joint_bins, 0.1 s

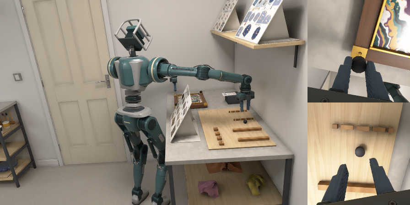R joints 62 89 -83 51 -76 73 -91, 284 -736 116, 0 1 -100, 78 -62 0, 37. L joints 75 2 -83 45 -105 84 168, 582 31 101, 0 0 -100, -82 -57 0, 23. Torso joints 464. Base. Camera -1288 -1248 770, 72 61 -33, 61 -78 -11

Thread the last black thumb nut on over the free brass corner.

128 128 128 128 128 128 128 85 128 128 128 128 128 128 128 31 128 128 127 129
